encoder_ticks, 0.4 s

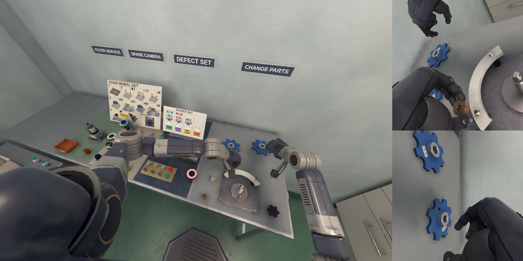R joints 47 32 -57 88 26 -56 -47, 602 -245 992, 42 -38 -83, 67 74 0, 24, tips 15 20 124, 16 73 126, 6 44 74, -10 40 66, -21 39 59. L joints 27 60 -97 94 42 -51 30, 462 -40 971, 1 -2 -100, -68 74 -2, 17, tips 15 -32 124, 24 -64 125, 7 -64 125, -11 -43 56, -22 -42 51. Torso joints 714. Base. Camera 110 24 1576, 65 21 -73, 31 -95 0
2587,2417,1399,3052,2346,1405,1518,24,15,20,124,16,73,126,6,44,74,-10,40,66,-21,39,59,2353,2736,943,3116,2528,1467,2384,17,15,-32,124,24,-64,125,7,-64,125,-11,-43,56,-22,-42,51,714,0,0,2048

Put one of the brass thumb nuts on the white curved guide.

2587,2417,1399,3053,2346,1405,1518,24,15,20,124,15,73,126,6,44,74,-10,40,66,-21,39,59,2362,2716,931,3147,2474,1456,2413,2,15,-47,119,23,-57,123,7,-57,122,-10,-43,56,-21,-41,52,714,0,0,2048
